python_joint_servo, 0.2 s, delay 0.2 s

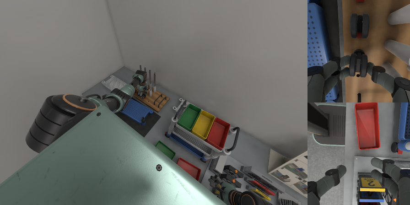R joints -35 10 140 17 -102 4, 236 -216 172, 4 16 -99, 99 10 5, 42, tips 0 -30 145, 12 29 147, -12 29 147. L joints 32 26 43 22 -79 159, 537 489 79, 0 0 -100, 100 -3 0, 22, tips 0 19 145, 12 -20 147, -12 -21 146. Torso joints 829. Base. Head 37 55. Camera 111 45 827, 45 35 -82, 61 -79 0
right.servo_j([-0.604, 0.170, 2.450, 0.302, -1.775, 0.067])
right.gripper.move(0.042)
right.move_thumb(0.000, -0.030, 0.145)
right.move_index(0.012, 0.029, 0.147)
right.move_middle(-0.012, 0.029, 0.147)
left.servo_j([0.565, 0.456, 0.758, 0.389, -1.385, 2.777])
left.gripper.move(0.022)
left.move_thumb(0.000, 0.019, 0.145)
left.move_index(0.012, -0.020, 0.147)
left.move_middle(-0.012, -0.021, 0.146)
torso.move(0.829)
base.move(0.000, 0.000, 0.000)
head.move(0.653, 0.960)

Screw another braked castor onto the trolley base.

right.servo_j([-0.602, 0.171, 2.449, 0.302, -1.775, 0.067])
right.move_index(0.012, 0.029, 0.146)
right.move_middle(-0.012, 0.029, 0.146)
left.servo_j([0.454, 0.476, 1.021, 0.426, -1.577, 2.236])
left.gripper.move(0.007)
left.move_thumb(0.000, -0.003, 0.135)
left.move_index(0.012, 0.000, 0.140)
left.move_middle(-0.012, -0.003, 0.140)
